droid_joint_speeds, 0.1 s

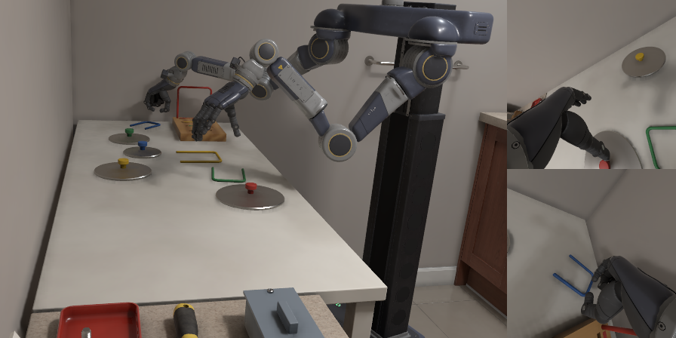R joints 68 63 -35 40 23 -61 7, 454 -749 54, -4 -2 -100, 60 -80 -1, 12, tips 18 28 107, 17 66 108, 6 44 74, -10 40 66, -22 39 59. L joints -24 48 -6 84 -13 -99 24, 566 -6 157, 0 0 -100, -100 0 0, 96, tips 15 12 123, 21 -106 124, 4 -106 125, -13 -107 122, -28 -104 102. Torso joints 584. Base. Camera 1179 1227 487, -49 -82 -29, -87 49 7

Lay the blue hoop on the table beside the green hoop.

[0.03, -0.08, 0.05, 0.06, -0.05, 0.09, 0.22, 0.87, 0.000, 0.000, 0.000, 0.000, 0.000, 0.000, 0.000, 0.000, 0.000, 0.000, 0.000, 0.000, 0.000, 0.000, 0.000, 0.00, 0.00, 0.00, 0.00, 0.00, 0.00, 0.00, 0.00, 0.000, 0.000, 0.000, 0.000, 0.000, 0.000, 0.000, 0.000, 0.000, 0.000, 0.000, 0.000, 0.000, 0.000, 0.000, 0.000, 0.000, 0.000, 0.00]
